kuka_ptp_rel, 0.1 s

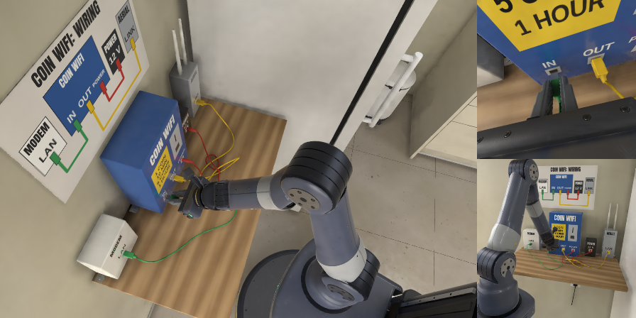R joints -1 33 111 140 16 30, 566 50 59, 72 19 -67, 26 -97 0, 14. Torso joints 524. Camera 232 288 988, 23 -43 -87, -84 -53 4

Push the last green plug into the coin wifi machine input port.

PTP_REL {A1 -0.09, A2 0.21, A3 -0.49, A4 -0.50, A5 -0.25, A6 0.59}
GRIP(7.8)
